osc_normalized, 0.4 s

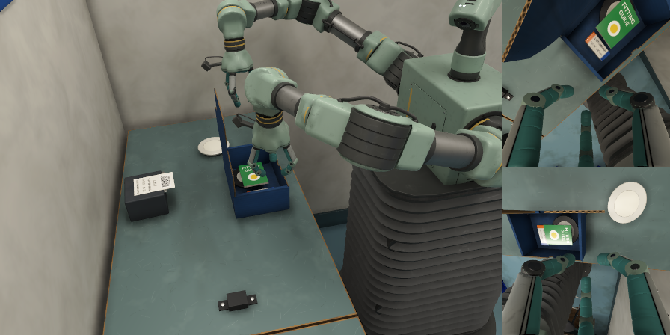R 510 -325 224, -1 17 -99, -49 -86 -14, 40, tips 0 -28 147, 24 14 147, -24 14 147. L 479 -9 191, -5 -16 -99, -20 -97 16, 45, tips 0 31 146, 26 -15 147, -26 -15 146. Base. Camera 630 785 796, -10 -80 -60, -98 17 -7

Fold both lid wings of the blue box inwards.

[0.302, -0.088, 0.103, 0.159, 0.006, 0.003, 0.43, 0.000, 0.000, 0.000, 0.000, 0.000, 0.000, 0.000, 0.000, 0.000, 0.311, 0.105, 0.205, -0.123, 0.107, 0.560, 0.51, 0.000, -0.025, -0.005, -0.042, 0.024, -0.012, 0.035, 0.021, -0.012, 0.000, 0.000, 0.000]
